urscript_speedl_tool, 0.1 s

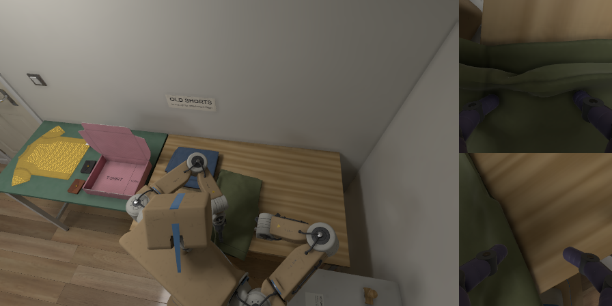R 119 1206 447, 10 91 40, 69 22 -69, 60, tips 0 -39 146, 0 38 147. L -108 1323 479, 1 100 0, -9 0 100, 80, tips 0 49 146, 0 -48 147. Base. Camera 2144, -4 80 60, 100 5 0

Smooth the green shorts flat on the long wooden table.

speedl(in_tool([0.000, 0.000, 0.000, 0.00, 0.00, 0.00]), a=5) # right
rq_move(133) # right
set_thumb([0.000, 0.000, 0.000]) # right
set_index([0.000, 0.000, 0.000]) # right
speedl(in_tool([0.042, 0.012, -0.003, 0.01, -0.01, -0.15]), a=5) # left
rq_move(94) # left
set_thumb([0.000, 0.000, 0.000]) # left
set_index([0.000, 0.000, 0.000]) # left
set_base([0.000, 0.000, 0.00])
